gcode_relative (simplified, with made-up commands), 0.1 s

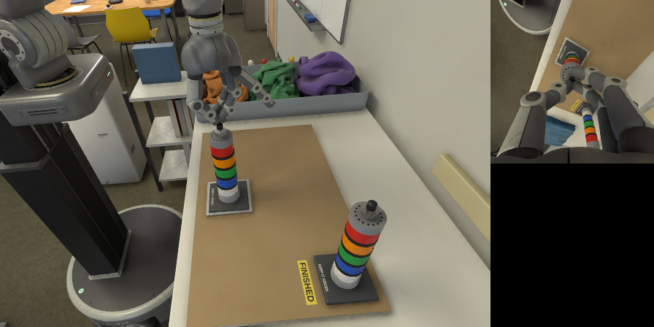R 497 -221 296, 0 0 -100, 92 39 0, 0, tips 0 -10 176, 30 7 177, 0 9 179, -30 117 163. Base. Camera 520 -766 626, 4 75 -67, 99 -10 -5

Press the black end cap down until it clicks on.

G91 G1 X0.0 Y0.0 Z-1.2 A0.0 B0.0 C0.0 S0.6
